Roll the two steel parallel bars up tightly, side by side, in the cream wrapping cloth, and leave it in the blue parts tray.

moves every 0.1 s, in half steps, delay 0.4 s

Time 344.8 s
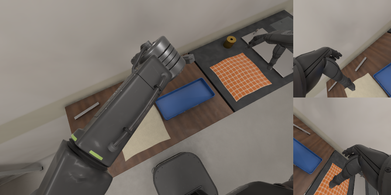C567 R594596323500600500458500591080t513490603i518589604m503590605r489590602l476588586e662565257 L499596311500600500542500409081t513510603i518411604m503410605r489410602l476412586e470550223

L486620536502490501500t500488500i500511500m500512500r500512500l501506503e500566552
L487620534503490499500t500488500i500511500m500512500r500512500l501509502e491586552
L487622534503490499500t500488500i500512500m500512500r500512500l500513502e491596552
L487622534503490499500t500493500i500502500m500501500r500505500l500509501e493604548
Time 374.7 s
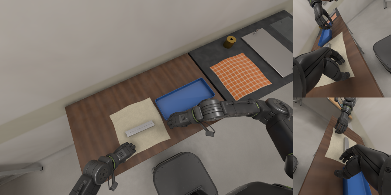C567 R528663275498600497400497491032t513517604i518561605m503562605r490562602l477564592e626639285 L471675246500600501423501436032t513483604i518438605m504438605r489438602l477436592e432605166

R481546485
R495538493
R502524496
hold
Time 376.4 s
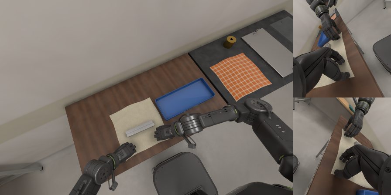C567 R515676266500600500401500484032t513517604i518562605m503562605r490562602l477564592e610642287 L472675246500600501422501437032t513483604i518438605m504438605r489438602l477436592e432605167

R496504498i500496500m500495500r500495500l500495500 L507498504t500496500i500505500m500505500r500505500l500505500
R496504500t500504500i500496500m500495500r500495500l500495500 L507498504t500496500i500505500m500505500r500505500l500505500
R494504499t500504500i500496500m500495500r500495500l500495500 L507498504t500496500i500505500m500505500r500505500l500505500
Rt500505500i500496500m500495500r500494500l500495500 L507498504t500496500i500505500m500505500r500505500l500506500
R496504498t500505500i500496500m500495500r500494500l500495500 L507498504t500496500i500505500m500505500r500505500l500506500
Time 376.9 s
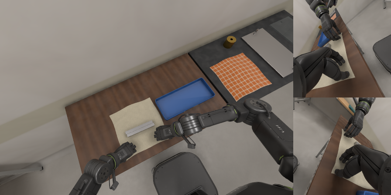C567 R514676265500600500401500484027t512519604i518559605m503558605r490558602l477560592e609642287 L472675246500600501422501437025t513480604i518442605m504442605r489442602l477440592e431605168

R496504498t500505500i500496500m500495500r500494500l500495500 L507500504t500496500i500505500m500505500r500505500l500506500
R495504497t500506500i500496500m500495500r500494500l500495500 L507500504t500496500i500506500m500505500r500505500l501506500
R495504497t501506500i500496500m500495500r500494500l500495500 Lt500496500i500506500m500505500r500505500l501506500
R495504497t501507500i500496500m500495500r500494500l500494500 L505498503t500496500i500506500m500505500r500505500
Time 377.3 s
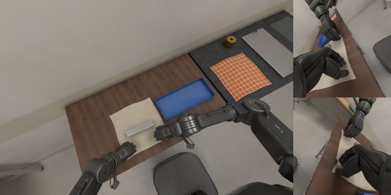C567 R513676265500600500401500484019t512522605i518554605m503553605r490552602l477554592e608642287 L473675247500600501423501437015t513475604i518448605m504448605r489448602l476446592e431605169

R496504498t501507499i500496500m500495499r500494500l501494500 Lt500496500m500504500r501504500
Rt501508499i500496500m500494499l501494500 Lt500495500
Rt501507499i500495500m500495500r500497499 Lt500495500
Ri500495500m500496500 Lt500496499i500503499m500501499
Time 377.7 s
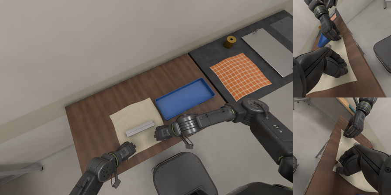C567 R512676265500600500401500484009t512526605i518549605m503547605r489545603l476548592e607642287 L474675248500600501422501437004t513471604i518454606m504454605r489454602l477453592e431605170

Rt500506500i500495499m500496500 Lt502483493i499510496m500505498
Rt500502500m500499500 Lt502480491i498512495m500506497
Rt502520492i499489496m501494497 Lt501490496i499506497m500503499
Rt505535480i498480490m502489493 Lt501499500i500503499m501500500
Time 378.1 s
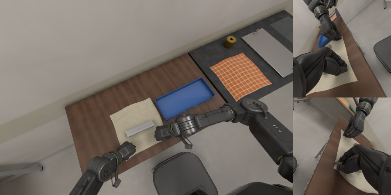C567 R512676265500600500401500484000t512532605i518545606m503541605r489539603l477541592e606643287 L474675248500600501422501437000t513467605i518457606m504458605r490458602l477456592e431605170

Rt507543470i497475486m502486491 L501496498t501503500i502500500m500496501r499497500l499497500
L500492496t500512501i501489502m500491501r499492500l498490501
Rt507542471i497475486 L498490495t500518500i501482500m499482500r500482501l499483500
Rm502486492 L498492495t500517500i500483499m500486499r500487500l500487500
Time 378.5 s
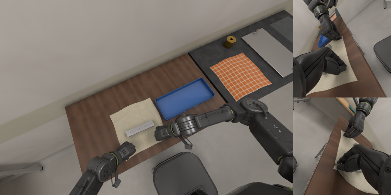C567 R511675265500600500401500484000t512532605i518543606m503540606r489538602l477540592e606643287 L474675248500600501422501437000t511463604i515457606m503460605r490458602l477456592e431605170

L498496495t500510500m500488500r501491500
L498498495i500496499r500495499l501495499
L498500495i500499500
L498498495m500499500
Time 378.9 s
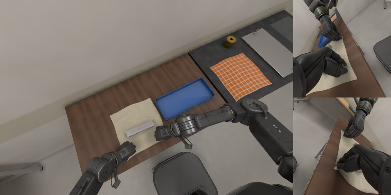C567 R511676265500600500401500484000t512534605i518543606m503540605r489538602l477540592e606643287 L474674248500600501422501437012t512473605i518448607m503450606r489449602l476446593e431605169

L497498496r500499500l500499500
L497498496
L497502496
L498504495
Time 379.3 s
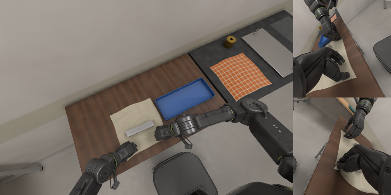C567 R511676265500600500401500484000t512534605i518543606m503540605r489538602l477540592e606643287 L473674247500600501422501437032t512483604i518438605m503439606r490439602l477437592e431605168

L500508496
L502510496t500498500i500502500m500502500r500501500l500502500
L504510500t500494500i500505500m500505500r500505500l500505500
L505504503i500505500m500505500l500505500
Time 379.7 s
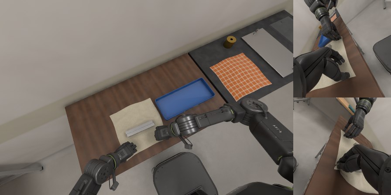C567 R511676265500600500401500484000t512534605i518543606m503540605r489538602l477540592e606643287 L472674246500600501422501437033t512483605i518438605m503438605r489438602l477436592e432605167

L507502504i500505500m500505500r500505500l500505500
L507502504t501495500i500506500m500506500r500505500l500505500
Lt501495500i500506500m500505500l500505500
L506502501i500506500m500506500r500505500l500505500
